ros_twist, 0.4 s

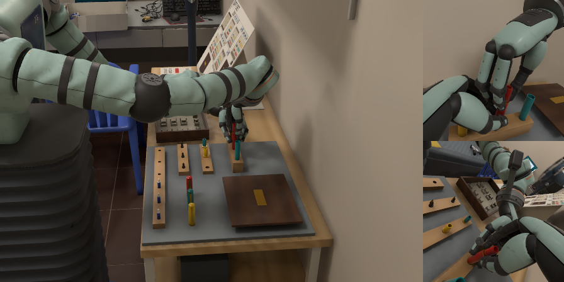R 553 -10 96, 0 -2 -100, -24 97 -2, 8, tips 13 28 104, 21 50 105, 5 49 105. L 551 -4 66, 0 -82 -57, -100 1 0, 9, tips 13 -28 105, 21 -49 106, 5 -50 106. Base. Camera 392 -1082 661, 8 87 -48, 100 -9 0

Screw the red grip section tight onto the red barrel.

right_twist: {linear: {x: -0.003, y: -0.003, z: 0.001}, angular: {x: 0.00, y: -0.01, z: -1.93}}
right_gripper: {position: 0.006}
right_thumb: {thumb_x: 0.000, thumb_y: 0.002, thumb_z: -0.002}
right_index: {index_x: -0.003, index_y: 0.002, index_z: -0.001}
right_middle: {middle_x: 0.000, middle_y: -0.008, middle_z: 0.000}
left_twist: {linear: {x: -0.001, y: -0.003, z: 0.000}, angular: {x: 0.00, y: 0.00, z: 0.00}}
left_gripper: {position: 0.000}
left_thumb: {thumb_x: 0.005, thumb_y: -0.036, thumb_z: -0.015}
left_index: {index_x: -0.004, index_y: 0.009, index_z: -0.005}
left_middle: {middle_x: 0.000, middle_y: 0.012, middle_z: -0.009}
cmd_vel: {linear: {x: 0.000, y: 0.000}, angular: {z: 0.000}}
